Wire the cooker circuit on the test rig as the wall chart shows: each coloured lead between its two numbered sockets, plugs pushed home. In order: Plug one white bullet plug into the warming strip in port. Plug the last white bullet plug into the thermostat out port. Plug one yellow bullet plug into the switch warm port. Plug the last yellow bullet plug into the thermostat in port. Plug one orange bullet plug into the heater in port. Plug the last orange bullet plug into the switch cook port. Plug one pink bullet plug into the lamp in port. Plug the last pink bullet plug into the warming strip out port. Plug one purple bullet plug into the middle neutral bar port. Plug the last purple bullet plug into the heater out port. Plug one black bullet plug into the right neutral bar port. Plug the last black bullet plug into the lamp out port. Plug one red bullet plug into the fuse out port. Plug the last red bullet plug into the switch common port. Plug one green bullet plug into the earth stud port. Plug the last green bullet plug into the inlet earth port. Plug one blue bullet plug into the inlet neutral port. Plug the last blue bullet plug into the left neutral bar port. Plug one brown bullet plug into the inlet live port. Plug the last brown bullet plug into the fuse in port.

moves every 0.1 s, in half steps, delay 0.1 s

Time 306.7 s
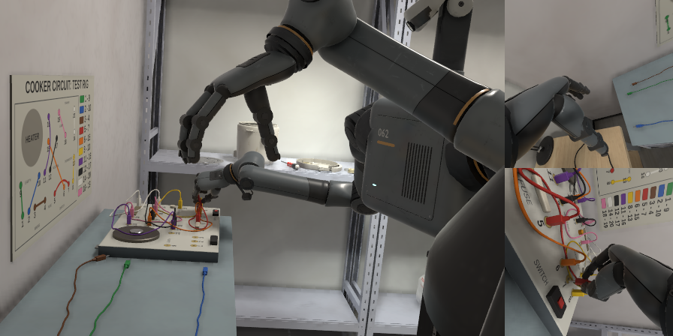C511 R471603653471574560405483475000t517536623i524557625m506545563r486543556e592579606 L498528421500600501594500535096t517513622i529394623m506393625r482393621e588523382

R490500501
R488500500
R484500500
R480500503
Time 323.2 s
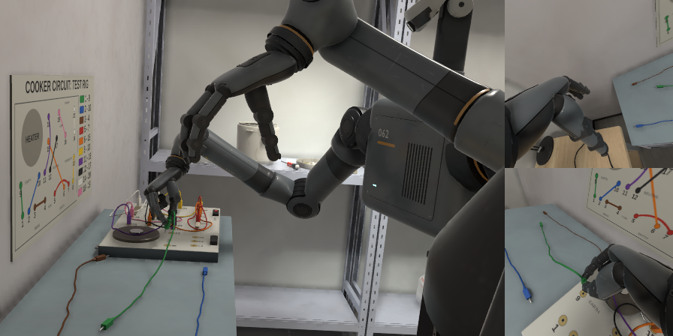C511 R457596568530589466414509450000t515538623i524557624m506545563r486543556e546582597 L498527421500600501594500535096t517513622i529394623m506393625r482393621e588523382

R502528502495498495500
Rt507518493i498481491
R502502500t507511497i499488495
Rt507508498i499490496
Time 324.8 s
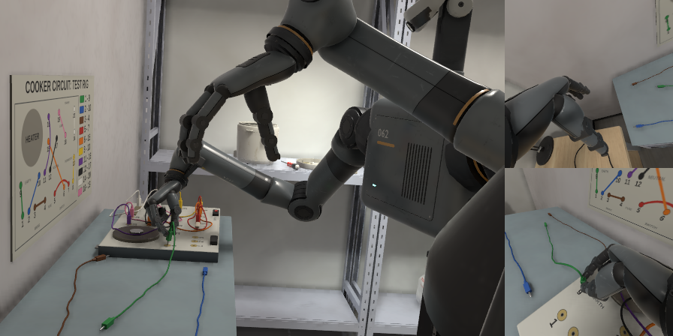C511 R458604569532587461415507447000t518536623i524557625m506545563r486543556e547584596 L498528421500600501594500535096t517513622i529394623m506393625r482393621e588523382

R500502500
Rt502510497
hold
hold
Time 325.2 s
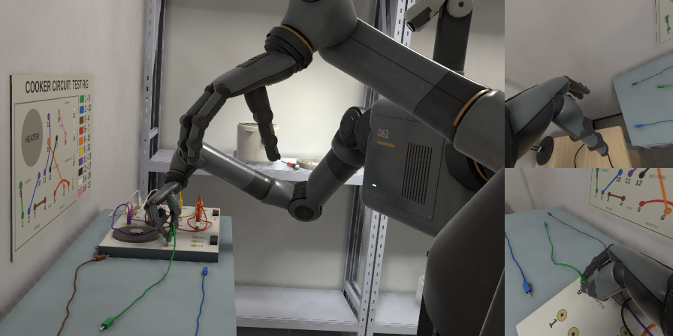C511 R458604569532587461415507447000t518536623i524557624m506545563r486543556e547584596 L498527421500600501594500535096t517513622i529394623m506393625r482393621e588523382

R498504502
R497504505t502512497
R495504505t502514496i499487495
R495506505t502516495i499485494
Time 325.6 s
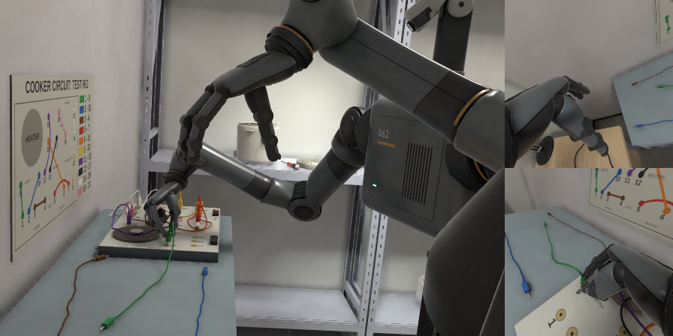C511 R457604569532587461415507447000t517536623i524557624m506545563r486543556e547584596 L498527421500600501594500535096t517513622i529394623m506393625r482393621e588523382

R496508503t503518493i499483492
R498508502t503520492i498481491
R500508500t504522491i498479490
hold
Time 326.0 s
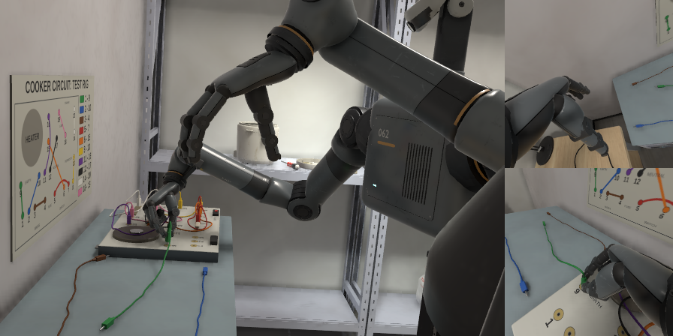C511 R456605570532587461415507447000t515537623i524556624m506545563r486543556e546584596 L498527421500600501594500535096t517513622i529394623m506393625r482393621e588523382

hold
hold
hold
R498502498506500497500t507524490i498477489
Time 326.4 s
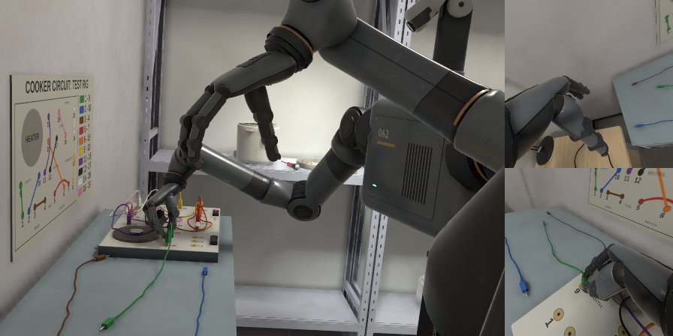C511 R457605570532587461415507447000t515538623i524556624m506545563r486543556e547584596 L498527421500600501594500535096t517513622i529394623m506393625r482393621e588523382

R497502496512500496500t507525489i498476487
R499504496510500499500t507526489i498475487
R500508498
R500512498
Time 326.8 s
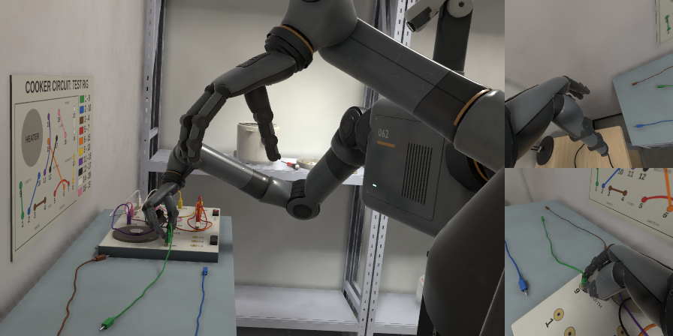C511 R456606569533588466416512448000t514538623i524556624m506545563r486543556e546583596 L498527421500600501594500535096t517513622i529394623m506393625r482393621e588523382

R502516498
R502520498
R502522500
R502524500
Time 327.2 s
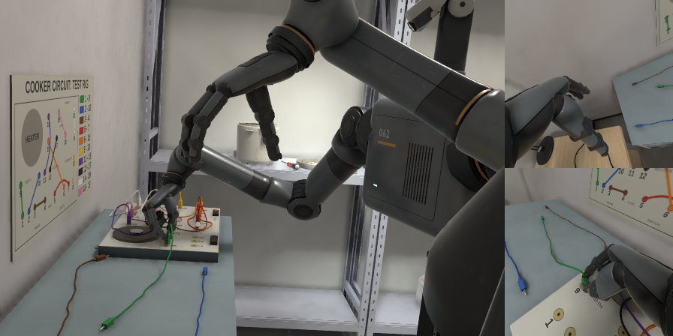C511 R456607569532588466415511448000t514538623i524556624m506545563r486543556e546583596 L498527421499600501594500535096t517513622i529394623m506393625r482393621e588523382

R502522500t509526488
R502518500
R502520500
R502522498
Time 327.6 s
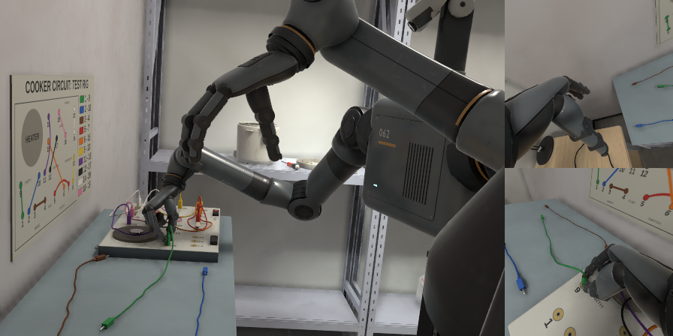C511 R456608569532588466415511448000t514538622i524556624m506545563r486543556e546584596 L499527420499600501594500535096t517513622i529394623m506393625r482393621e588523382

R502520500
R502516500t506526489i498477488
R502510500
R500504500
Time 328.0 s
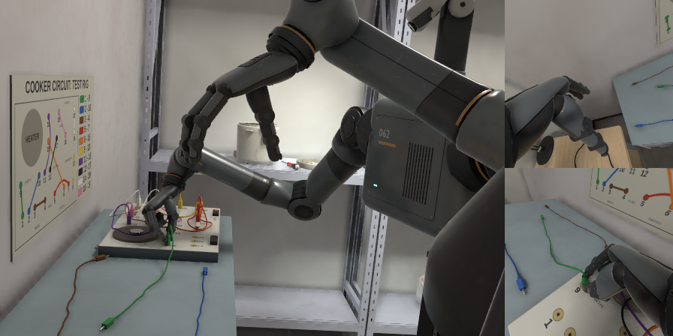C511 R456608569532588466415511448000t513538622i524556624m506545563r486543556e546584596 L498527420499600501594500535096t517513622i529394623m506393625r482393621e588523382

R500502502
R500500502
hold
hold
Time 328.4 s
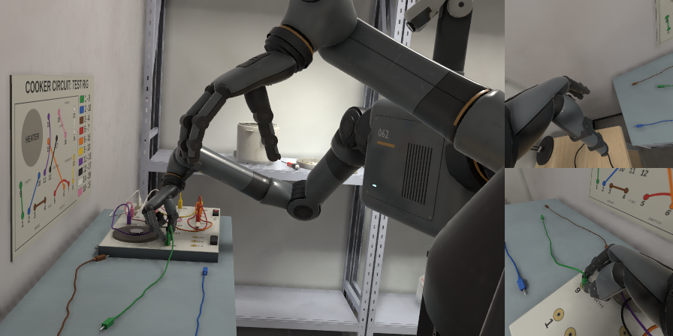C511 R457607569533588466416512448000t512538622i524556624m506545563r486543556e546584596 L498528420500600501594500535096t517513622i529394623m506393625r482393621e588523382

Rt504513496i499487495
Rt501500500i500499500
Rt500499500i500501500
Rt500499500i500501500
Rt500499500i500501500
Rt500498500i500502500
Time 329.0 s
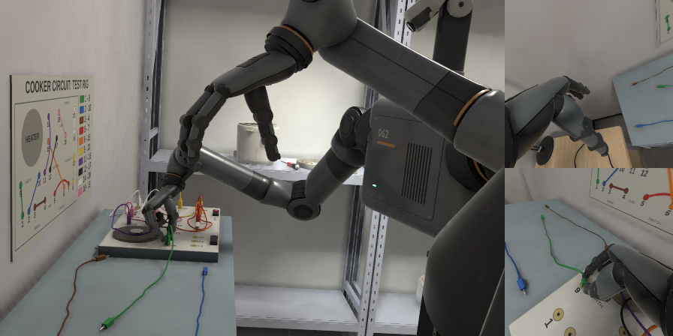C511 R456607569533588466416512448000t512536623i525559625m506545563r486543556e546583596 L498527421500600501594500535096t517513622i529394623m506393625r482393621e588523382

Rt500497499i500502499
Rt500498500i500502499
Rt500499500
Rt501498500m500499502r500499502
Rt503498501i500500501m500499505r500499505
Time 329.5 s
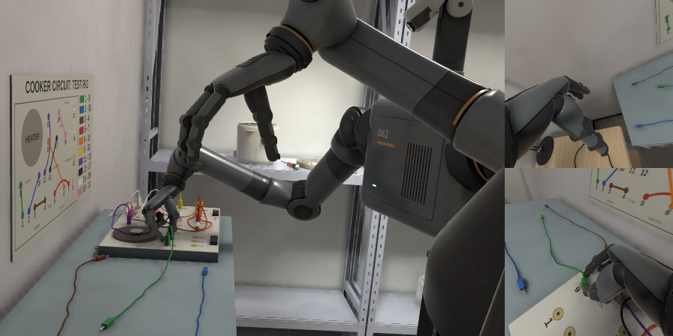C511 R457607569533588466416512448003t512533622i525561624m506545563r486543556e546583596 L498527421500600501594500535096t517513622i529394623m506393625r482393621e588523382

Rt503498501i500501501m500500506r500499506
R498486500t503498501m500500506r500499505
R496464501m500500506r500499505
R492442489500506500500m500499505r500499504
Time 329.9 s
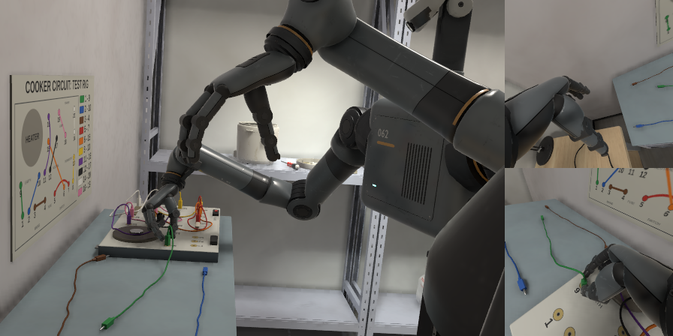C511 R456605569533588466416512448006t516531623i525562625m506544571r487541563e546583596 L498528421500600501594500535096t517513622i529394623m506393625r482393621e588523382

R490428469500516500500i500501500
R488434439500526498500
R487456407498534498500r500500501e495520464
R489478388498540498500e499528452
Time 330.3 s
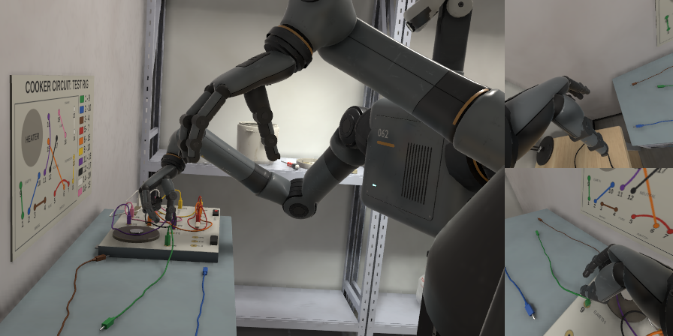C511 R454592560528588462409512460006t516530624i525563625m506543575r487540566e543582595 L498527421500600501594500535096t517513622i529394623m506393625r482393621e588523382

R488492381498540498500
R490502382498540498500
R492508382498540498500
R492512382498540500500
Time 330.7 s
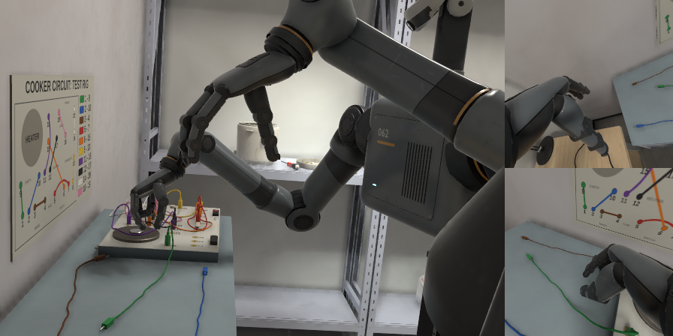C511 R451590534517587454402514489006t516530624i525563625m506543575r487540567e543588585 L498528421500600501594500535096t517513622i529394623m506393625r482393621e588523382

R492516382498540500500
R492518382498540500500
R492522382498540500500
R492530382498538500500
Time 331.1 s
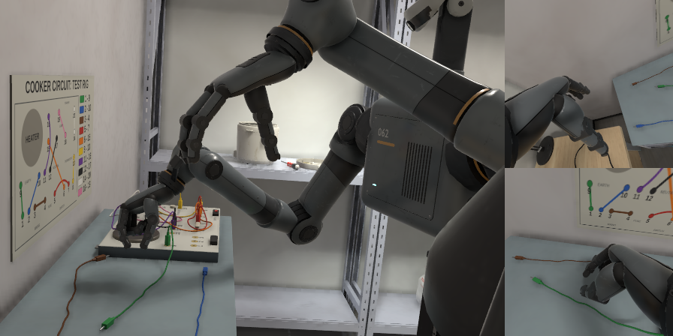C511 R450593512505586449402514515006t516530624i525563625m506543575r487540567e542592570 L498528421500600501594500535096t517513622i529394623m506393625r482393621e588523382

R493536386498538500500e486500429
R492544398498536500500e479492450
R493550416498532500500e474488473
R494554442498524500500e483492480
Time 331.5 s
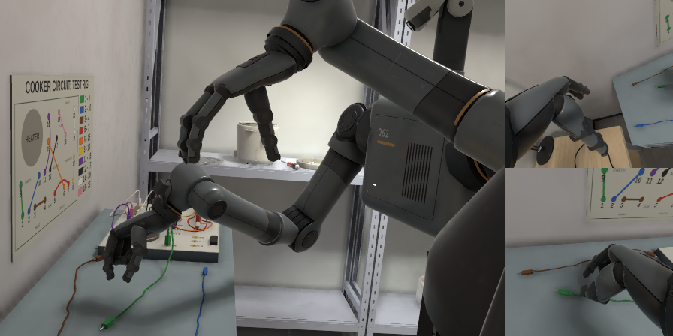C511 R448602485490585449411515544006t516530624i525563625m506543575r487540567e539592555 L498528420500600501594500535096t517513622i529394623m506393625r482393621e588523382

R496552468e493496493
R498536484e497498505
R499516496e497498506
R500504500
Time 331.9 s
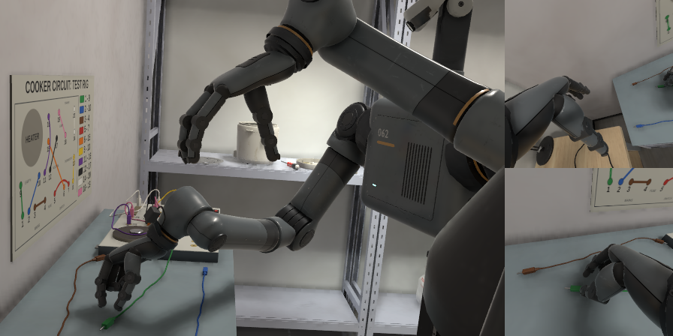C511 R447611478486585450415516550006t516530624i525563625m506543575r487540567e536591553 L498528421500600501594500535096t517513622i529394623m506393625r482393621e588523382

hold
hold
hold
R501510496500502500500
R503520490
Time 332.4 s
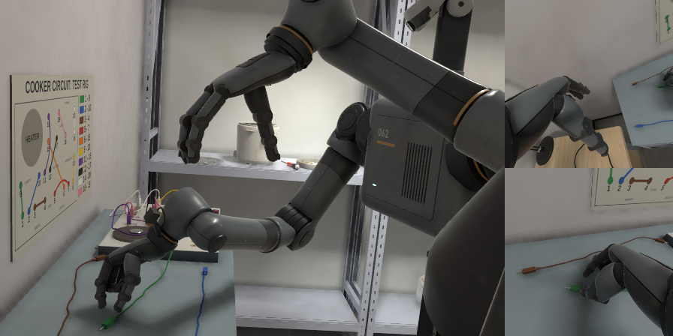C511 R447611478486585449415516550006t516530624i525563625m506543575r487540567e536591553 L498528421500600501594500535096t517513622i529394623m506393625r482393621e588523382

R504522485
R504520485
R503518492
R500512498
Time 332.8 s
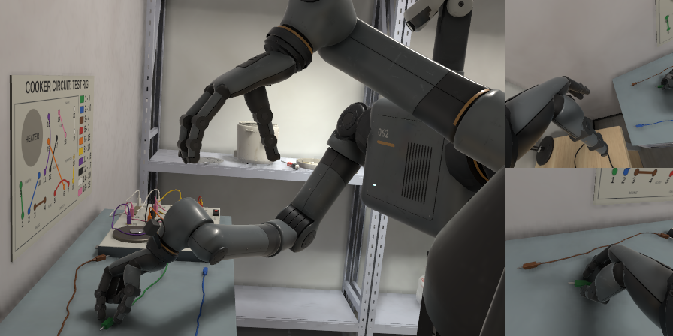C511 R447616475486585450415516551006t516530624i525563625m506543575r487540567e536591552 L498528420500600501594500535096t517513622i529394623m506393625r482393621e588523382

R500506502
R500506502
R500506502500500500500i500500501
hold
Rt501500500i500501501
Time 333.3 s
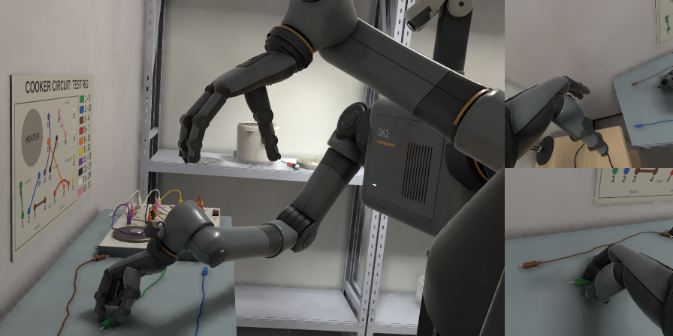C511 R447616475485585449415515551006t516530624i525562625m506543575r487540567e537591552 L498527421500600501594500535096t517513622i529394623m506393625r482393621e588523382

Rt501503500i500498500
Rt500505500i499495500
Rt500505500i500494500
Rt500505500i500493500
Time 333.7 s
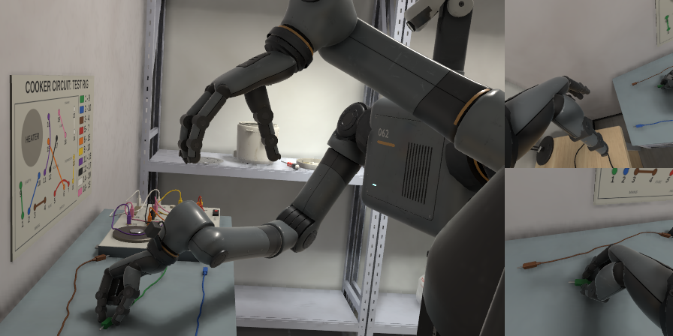C511 R447616475484585449415515551002t517534624i525560626m506543575r487540567e537591552 L498527421500600501594500535096t517513622i529394623m506393625r482393621e588523382

Rt500505500i499492499
Rt500505498i499492497
Rt502513495i499484493m500500498r500500497
Rt503522491i498477489m500500497
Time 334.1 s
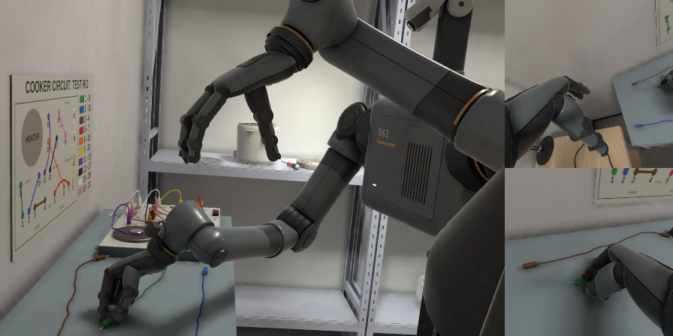C511 R447616475484585449415515551000t517535624i524557626m506543575r487540567e537591552 L498527421500600501594500535096t517513622i529394623m506393625r482393621e588523382

Rt503523490i498477488m500500497r500500497
Rt503523491i498476488m500500497r500500497
Rm500500497r500500497
Rm500500497r500500497
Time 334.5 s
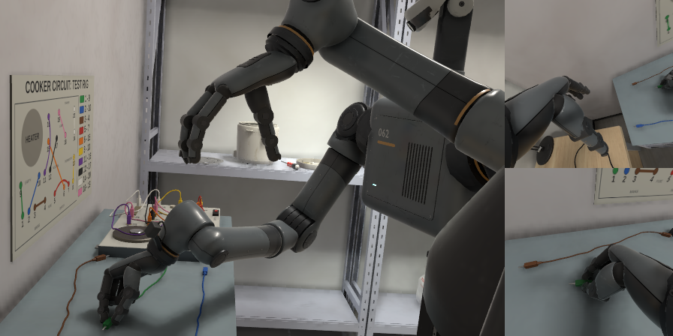C511 R447616475485585449415515551000t515537623i524556625m506544571r487540562e537591552 L498527420500600501594500535096t517513622i529394623m506393625r482393621e588523382

hold
Rt505522491m500500497r500501497
hold
R501502504m500500497r500501498
R501480508
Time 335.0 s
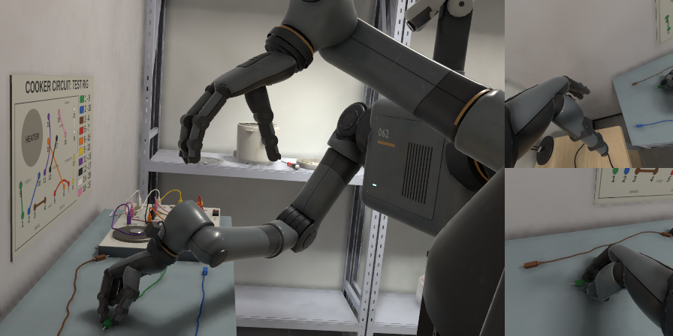C511 R447616475485585449415516551000t515537623i524556625m506544567r487541558e537591552 L498527420500600501594500535096t517513622i529394623m506393625r482393621e588523382

R500454514500498500500m500501498r500501499
R502428528506490497500t507516495i499483493r500501499
R504420546513480492500t507509498i499489496m500501498r500501499e472484530
R502422562519470489500t507511497i499488495m500501499e463476541
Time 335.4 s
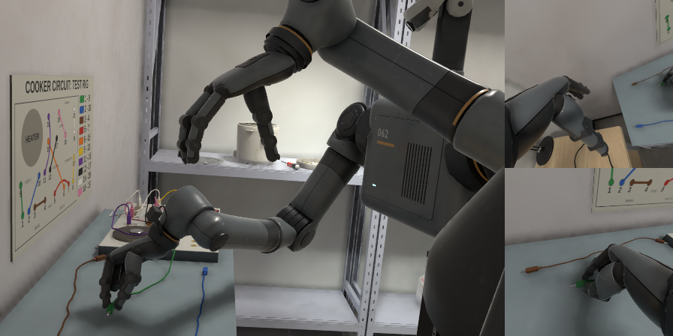C511 R448608478487586450414515549000t513537623i524556625m506544564r486542557e535591553 L498528421500600501594500535096t517513622i529394623m506393625r482393621e588523382

R500432575522460487500t506514496i499485494e460472548
R501442579524456487500t504517494i498483492
R501454583525454489500t504519493i498481491
R499462585525452491500t505521492i498479490
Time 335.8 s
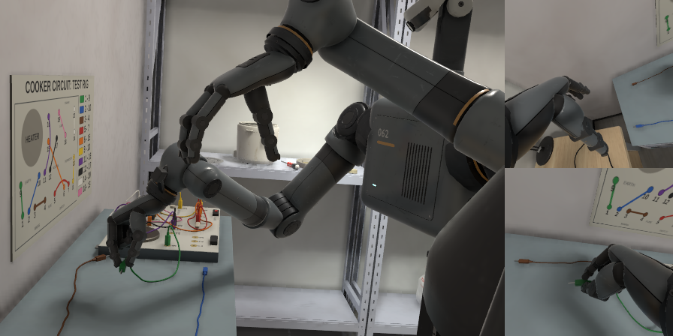C511 R449594494506593463405516527000t516536623i524556625m506545563r486543556e528585563 L498528421500600501594500535096t517513622i529394623m506393625r482393621e588523382

R500468587523452493500t506523491i498477489
R502474587520452497500
R504480586518452502500t506520492i498480491
R506484586519450507500t507522491i498478489
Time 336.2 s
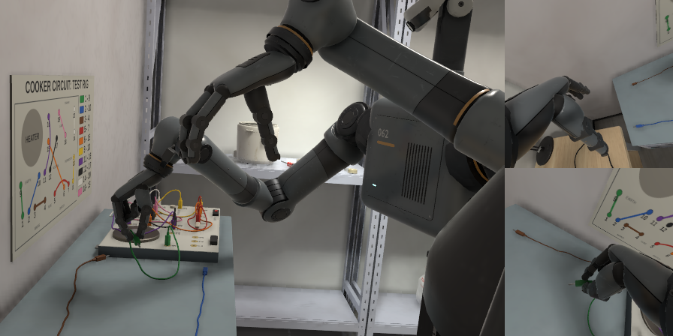C511 R449587513519597484402518495000t515536623i524555625m506545563r486543556e524579575 L498528421500600501594500535096t517513622i529394623m506393625r482393621e588523382

R508488586518450512500t507520492i498480490
R510490585514452514500t507517494i499482492
R511492583513454518500t507519493i498480491
R515496583513456524500t507522491i498478489
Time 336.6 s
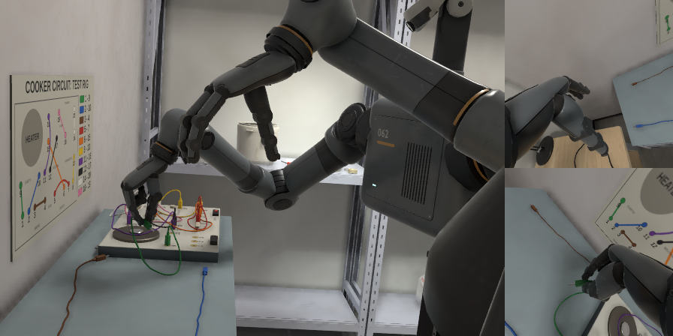C511 R450584532512599503409512461000t515537623i524556625m506545563r486543556e529576590 L498528421500600501594500535096t517513622i529394623m506393625r482393621e588523382

R517500582512456529500t507523491i498477489
R521504582508458531500
R527508581509460533500t507521492i498479490
R535514576509462535500t507523491i498477489
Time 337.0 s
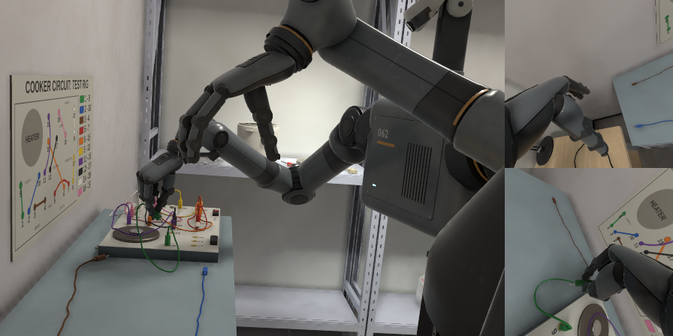C511 R453584550488599511425498434000t515537623i524556625m506545563r486543556e544575604 L498528421500600501594500535096t517513622i529394623m506393625r482393621e588523382

R540518571507462539500t507521492i498479490
R549528562506464542500t507518493i499481491
R560536552506468542500t507521492i498479490
R562544538505474538500t507523491i498476489
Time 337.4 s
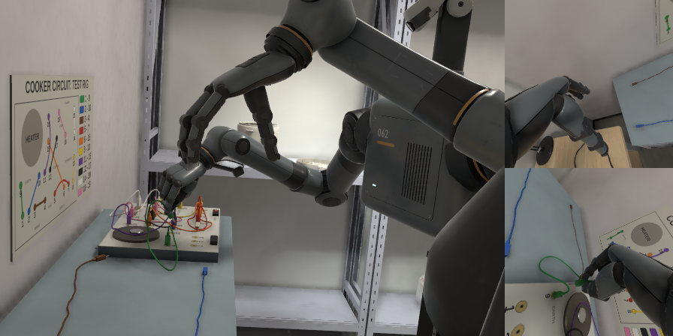C511 R460588566457590508449483416000t515537623i524556625m506545563r486543556e570577611 L498528421500600501594500535096t517513622i529394623m506393625r482393621e588523382

R558548522504480530500
R544548510504488518500t507520492i498479490
R525538503t507513496i499486494
R510524499t506511497i499489495
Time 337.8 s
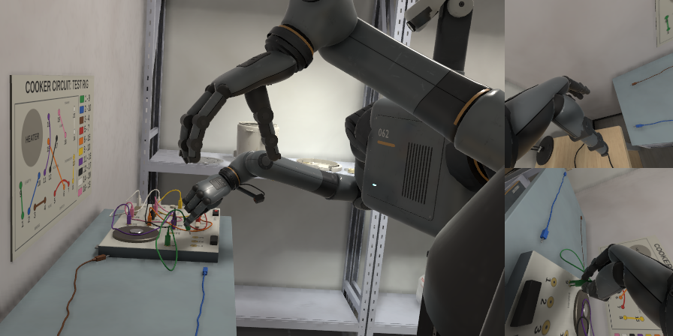C511 R471597572437578503466476409000t515537623i524556625m506545563r486543556e593576609 L498527421500600501594500535096t517513622i529394623m506393625r482393621e588523382

hold
R502502500
R502500500
hold
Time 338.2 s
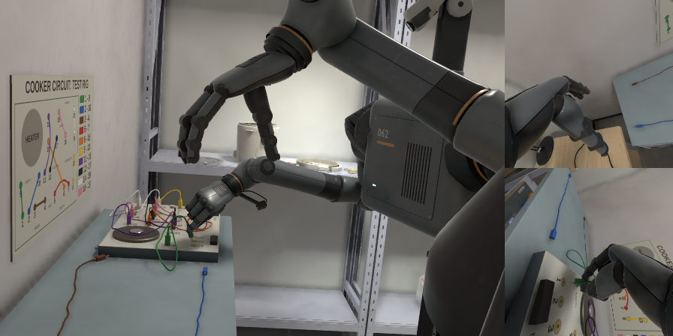C511 R472600572437578503467476409000t518535624i524556625m506545563r486543556e595576608 L498528421500600501594500535096t517513622i529394623m506393625r482393621e588523382

hold
hold
R502504500504500501500
R504508499506500503500
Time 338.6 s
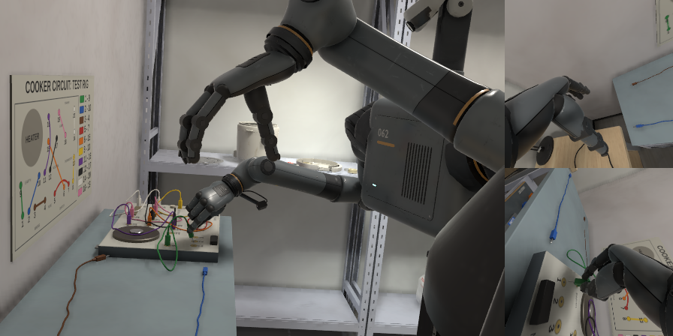C511 R473600572437578503467477409000t518535624i524556625m506545563r486543556e595576608 L498528421500600501594500535096t517513622i529394623m506393625r482393621e588523382

R502508498
R502510498502500502500
R500512500
R500510502
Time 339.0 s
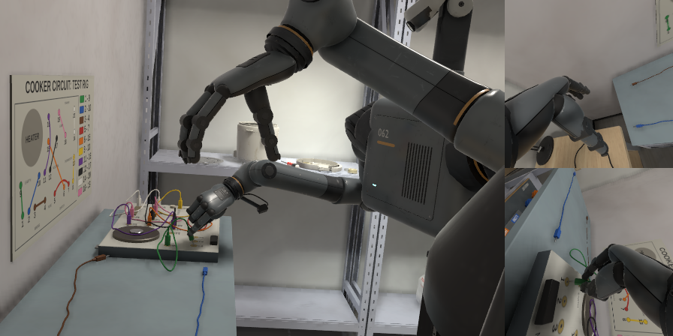C511 R473602571436576505467479408000t518535624i524556625m506545563r486543556e596577607 L498528421500600501594500535096t517513622i529394623m506393625r482393621e588523382

hold
hold
R500502500t503512496i499488496
hold
